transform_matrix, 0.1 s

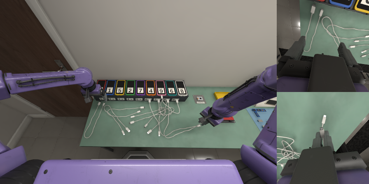R 342 -407 891, 0 0 -100, -84 -55 0, 11. L 461 258 978, 0 0 -100, 0 -100 0, 94. Base. Head 0 55. Camera 122 0 1542, 57 0 -82, 0 -100 0
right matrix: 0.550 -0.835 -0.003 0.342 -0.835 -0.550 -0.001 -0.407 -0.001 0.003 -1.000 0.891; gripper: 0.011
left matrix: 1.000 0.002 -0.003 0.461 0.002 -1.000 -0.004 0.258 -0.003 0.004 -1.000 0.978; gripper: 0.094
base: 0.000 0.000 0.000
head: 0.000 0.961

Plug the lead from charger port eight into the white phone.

right matrix: 0.770 -0.638 0.001 0.391 -0.638 -0.770 -0.002 -0.384 0.002 0.001 -1.000 0.891; gripper: 0.000
left matrix: 1.000 0.002 -0.003 0.461 0.002 -1.000 -0.005 0.258 -0.003 0.005 -1.000 0.978
